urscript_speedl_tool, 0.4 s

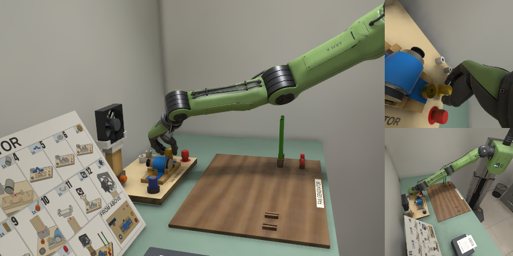R -90 375 1092, 27 86 44, -86 0 52, 29, tips 15 24 124, 24 68 126, 6 68 125, -10 40 66. Base. Camera 428, -1 27 96, 100 3 0

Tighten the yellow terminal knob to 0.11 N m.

speedl(in_tool([0.000, 0.000, 0.000, 0.04, 0.02, 0.04]), a=5)
rq_move(242)
set_thumb([0.000, 0.011, 0.000])
set_index([0.000, -0.010, 0.000])
set_middle([0.000, -0.014, 0.000])
set_ring([0.000, 0.000, 0.000])
set_base([0.000, 0.000, 0.000])
